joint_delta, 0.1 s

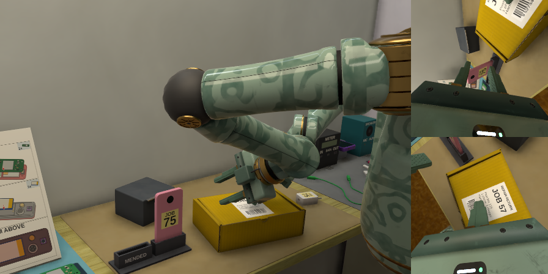R joints 78 21 -113 100 54 -44 57, 431 30 95, 30 48 -82, 85 -53 0, 0. L joints 83 29 -126 125 48 -115 55, 430 150 154, 80 13 -58, -59 25 -76, 40. Torso joints 455. Base. Camera -198 879 577, 66 -69 -30, -72 -69 4

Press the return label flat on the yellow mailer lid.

R470494508509465477531500 L501500500499500502499500 B500500500
